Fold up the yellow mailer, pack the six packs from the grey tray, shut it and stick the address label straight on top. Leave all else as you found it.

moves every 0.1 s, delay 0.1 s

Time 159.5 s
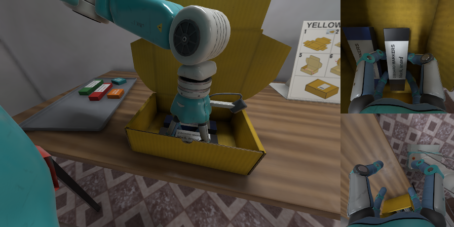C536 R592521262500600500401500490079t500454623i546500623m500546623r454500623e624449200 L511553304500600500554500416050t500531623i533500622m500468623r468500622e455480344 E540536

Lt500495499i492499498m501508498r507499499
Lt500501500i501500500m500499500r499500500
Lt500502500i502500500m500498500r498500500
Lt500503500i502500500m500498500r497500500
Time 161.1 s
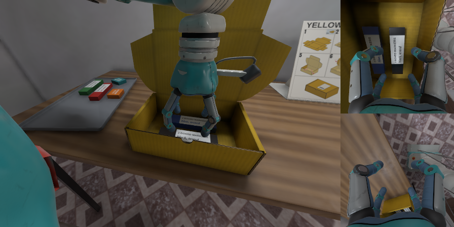C536 R592521262500600500401500490079t500454623i546500623m500546623r454500623e624449200 L511536304500600500554500416079t500546623i546500623m500454623r453500623e454471345 E540536

L500443500500490500500
L500440500500487500500e496461498
L498440500500485500500
L495442501500484500500
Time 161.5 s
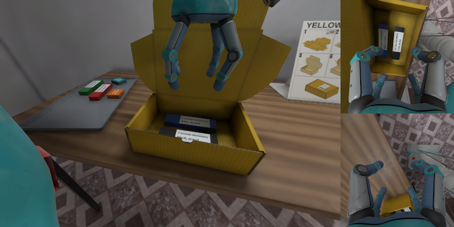C536 R592521262500600500401500490079t500454623i546500623m500546623r454500623e624449200 L512511304500600500567500426079t500546623i546500623m500454623r453500623e452456345 E540536

L484452506500485501500
L470465512500485501500
L457476518500485500500
L449483521500485500500
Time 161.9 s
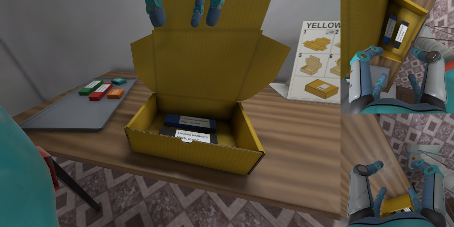C536 R592522262500600500401500490079t500454623i546500623m500546623r454500623e624449200 L502492308500600500583500444079t500546623i546500623m500454623r453500623e442444343 E540536

L445487522500485500500
L445488523500486501500
L445488523500486501500
L445487523500485501500
